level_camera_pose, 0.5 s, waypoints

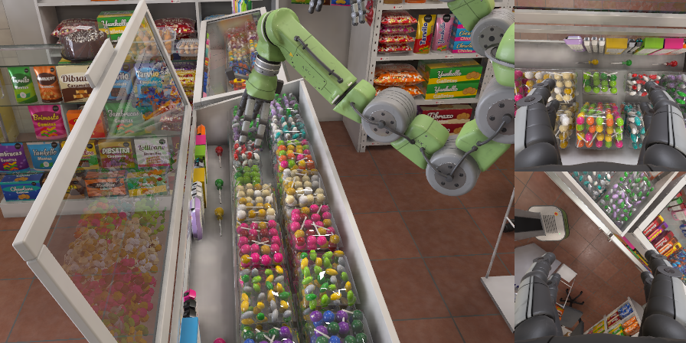R 220 395 1443, -8 100 -1, -75 -5 66, 126, tips 18 -74 147, 18 74 147, -18 74 147, -18 -74 147. L -27 574 1103, -28 96 -1, -6 0 100, 126, tips 18 73 147, 18 -74 146, -18 -74 147, -18 74 146. Camera 832, -1 54 84, 100 1 0
R555599611492600499425495566126t500500500i500500500m500500500r500500500 L493644526472596499494500600126t500500500i500500500m500500500r500500500

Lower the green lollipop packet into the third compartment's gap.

L496638526467595498494500600126t500501500
